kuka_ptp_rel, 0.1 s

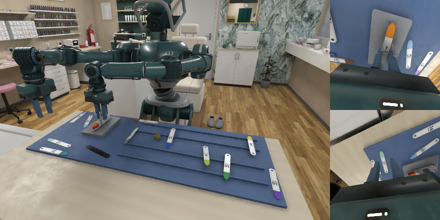R joints 98 39 -88 63 -87 100 -58, 577 -311 126, -1 0 -100, -99 14 1, 30. L joints 94 -16 -91 59 -85 90 -105, 435 -162 59, 0 0 -100, -1 -100 0, 17. Torso joints 352. Base. Camera 1073 310 442, -87 -25 -43, -27 96 0

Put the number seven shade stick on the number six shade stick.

L: PTP_REL {A1 0.02, A2 0.02, A3 0.00, A4 0.07, A5 -0.03, A6 -0.01, A7 -0.21}
L: GRIP(0.0)
